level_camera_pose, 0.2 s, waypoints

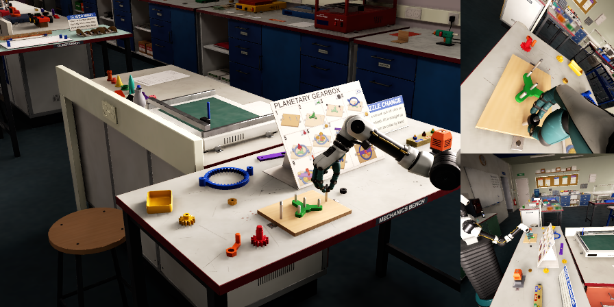R 295 818 1667, 0 100 0, -94 0 -34, 16, tips 14 29 124, 24 61 125, 6 60 125, -10 43 55, -22 42 50. Base. Camera 885, -1 38 92, 100 3 0
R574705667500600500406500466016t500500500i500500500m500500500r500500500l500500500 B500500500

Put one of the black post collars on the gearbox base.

R574707667500600500406500467002t501512496i499494498m501496498
